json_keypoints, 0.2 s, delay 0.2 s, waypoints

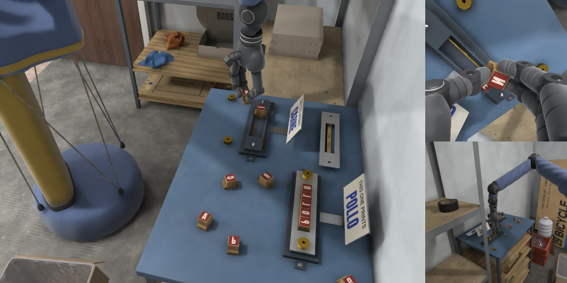R 534 -621 112, 1 4 -100, -4 100 4, 13, tips 0 -19 176, 15 12 176, -15 22 179. Base. Camera 34 -1345 761, 33 63 -70, 88 -47 -1
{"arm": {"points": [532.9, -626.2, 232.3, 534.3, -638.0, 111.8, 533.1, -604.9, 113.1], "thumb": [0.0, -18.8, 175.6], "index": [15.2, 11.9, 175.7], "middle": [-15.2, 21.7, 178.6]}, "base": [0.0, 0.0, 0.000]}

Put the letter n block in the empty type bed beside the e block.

{"arm": {"points": [552.9, -646.0, 232.4, 557.0, -647.1, 112.1, 542.9, -632.9, 113.2], "thumb": [0.0, -9.0, 171.7], "index": [15.2, 10.2, 174.9], "middle": [-15.2, 8.3, 174.4]}, "base": [0.4, -0.3, 0.001]}
